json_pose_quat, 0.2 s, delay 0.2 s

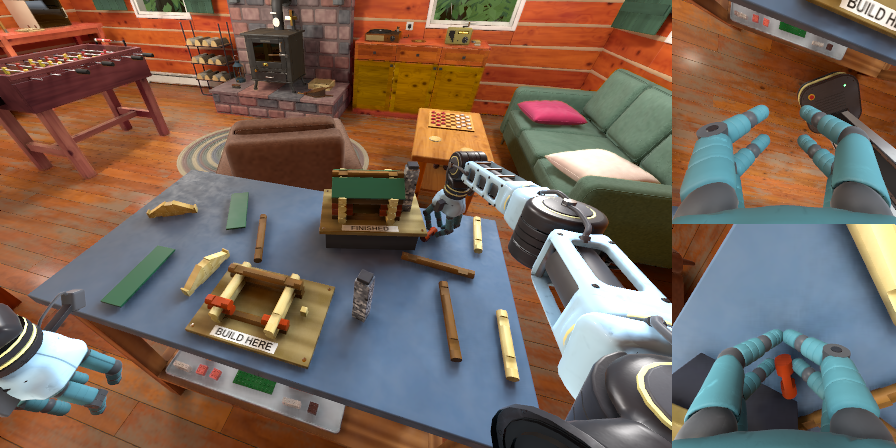R 556 -547 23, 8 1 -100, -99 -14 -8, 0, tips 19 -8 131, 19 6 130, -19 16 131, -19 -17 131. L 381 243 140, 0 0 -100, -37 -93 0, 31, tips 18 24 131, 19 -23 131, -19 -24 131, -19 24 131. Base. Head -23 42. Camera 131 -33 572, 68 -29 -67, -39 -92 0
{"right": {"position": [0.556, -0.547, 0.023], "rotation": [0.032, -0.755, 0.654, -0.028], "gripper": 0.000, "thumb": [0.019, -0.008, 0.131], "index": [0.019, 0.006, 0.130], "middle": [-0.019, 0.016, 0.131], "ring": [-0.019, -0.017, 0.131]}, "left": {"position": [0.381, 0.243, 0.140], "rotation": [0.000, -0.982, 0.190, -0.001], "gripper": 0.031, "thumb": [0.018, 0.024, 0.131], "index": [0.019, -0.023, 0.131], "middle": [-0.019, -0.024, 0.131], "ring": [-0.019, 0.024, 0.131]}, "base": [0.000, 0.000, 0.000], "head": [-0.401, 0.732]}

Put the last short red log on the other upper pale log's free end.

{"right": {"position": [0.529, -0.571, 0.022], "rotation": [0.032, -0.755, 0.654, -0.027], "thumb": [0.019, -0.006, 0.130], "index": [0.019, 0.003, 0.129], "middle": [-0.019, 0.012, 0.129], "ring": [-0.019, -0.012, 0.130]}, "left": {"index": [0.019, -0.024, 0.131], "ring": [-0.019, 0.025, 0.131]}}
